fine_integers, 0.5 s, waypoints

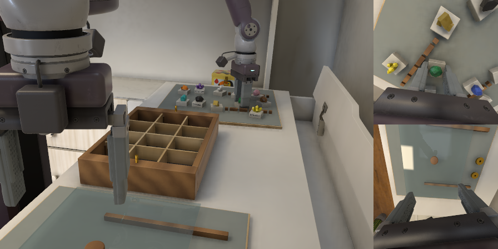R 341 -480 172, 0 0 -100, 96 27 0, 94. L 472 318 33, 0 0 -100, -51 86 0, 35. Base. Camera 519 -747 361, -19 91 -37, 98 22 2
34141,-47981,17178,18958,25012,27,9400,47175,31760,3287,-8247,30274,-59,3473,0,0,0

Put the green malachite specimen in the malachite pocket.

34144,-47986,17171,18958,25012,27,9400,47147,31633,7757,-8107,30289,-44,2475,13,-1,0
